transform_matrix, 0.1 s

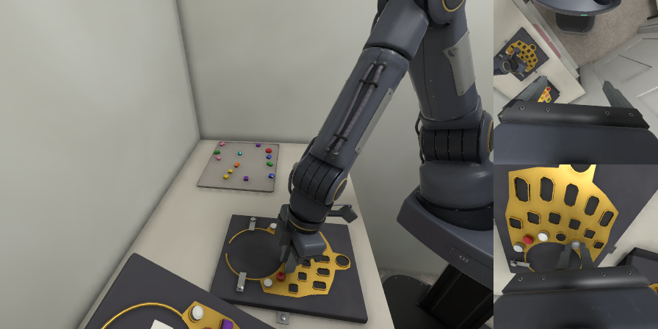R 471 -316 43, 17 -9 -98, 45 90 0, 16. L 376 31 467, 0 0 -100, 0 100 0, 110. Base. Camera 722 -117 518, -50 -65 -57, -77 64 -5
right matrix: -0.879 0.445 0.173 0.471 0.436 0.895 -0.090 -0.316 -0.195 -0.004 -0.981 0.043; gripper: 0.016
left matrix: -1.000 0.000 -0.002 0.376 0.000 1.000 0.001 0.031 0.002 0.001 -1.000 0.467; gripper: 0.110
base: 0.000 0.000 0.000

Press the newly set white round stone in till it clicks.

right matrix: -0.879 0.445 0.170 0.471 0.436 0.895 -0.091 -0.316 -0.193 -0.005 -0.981 0.031; gripper: 0.000
left matrix: -1.000 0.000 -0.001 0.376 0.000 1.000 0.000 0.032 0.001 0.000 -1.000 0.467
